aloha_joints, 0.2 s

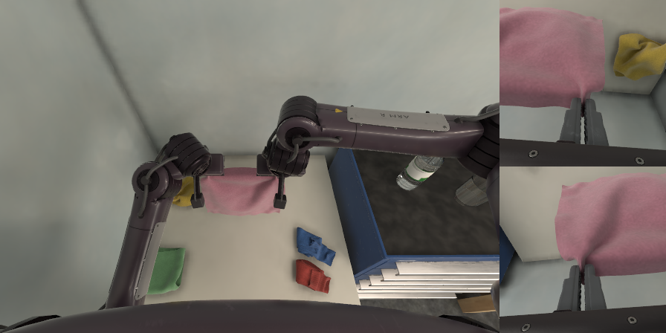R joints 82 30 -95 108 -77 -35 166, 494 -73 1103, 44 0 -90, 1 100 0, 4. L joints 3 2 -12 117 -36 -95 47, 495 117 1104, 44 0 -90, 0 100 0, 4. Torso joints 941. Base. Head 0 54. Camera 129 0 1642, 58 0 -82, 0 -100 0
[0.054, 0.031, -0.206, 2.038, -0.628, -1.656, 0.827, 0.04, 1.424, 0.521, -1.654, 1.889, -1.351, -0.613, 2.902, 0.04, 0.941, 0.000, 0.000, 0.000, 0.000, 0.950]

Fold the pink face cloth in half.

[0.055, 0.031, -0.206, 2.038, -0.628, -1.656, 0.828, 0.00, 1.424, 0.522, -1.655, 1.889, -1.351, -0.613, 2.901, 0.04, 0.941, 0.000, 0.000, 0.000, 0.000, 0.949]
